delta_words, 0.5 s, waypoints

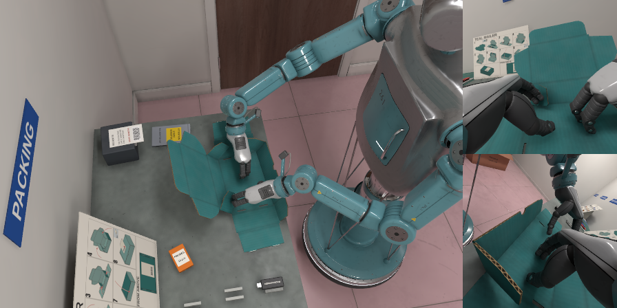R 13 1193 733, -5 100 -2, 20 -1 -98, 41, tips 14 19 124, 21 74 126, 4 76 125. L 17 1170 617, -42 83 38, 82 16 56, 50, tips 15 -14 124, 21 -78 125, 4 -80 125. Base. Camera 1211, -2 84 55, 100 2 0

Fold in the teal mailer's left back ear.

R down 12 away 2 tipaway 1 open 4t500499500i500507500m500500500 L right 20 up 14 near 25 tipaway 2 cw 9 tipright 1 open 1t500500500i500498500m500500500 B500500500
